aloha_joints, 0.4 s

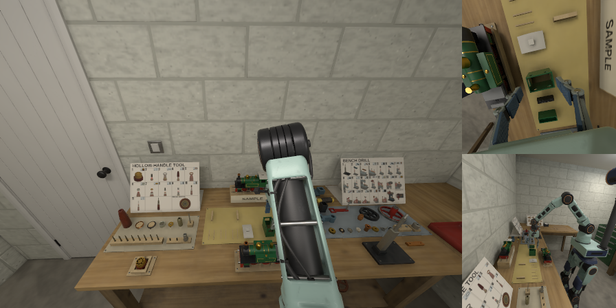R joints -7 41 -22 100 22 43 60, 533 -83 107, 0 0 -100, 100 7 0, 84. Torso joints 453. Base. Camera 11 132 761, 88 -3 -48, -3 -100 0
[-0.127, 0.723, -0.390, 1.741, 0.379, 0.752, 1.050, 0.61, 0.453, 0.000, 0.000, 0.000]

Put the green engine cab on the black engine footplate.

[-0.117, 0.744, -0.384, 1.737, 0.398, 0.729, 1.058, 0.61, 0.453, 0.000, 0.000, 0.000]
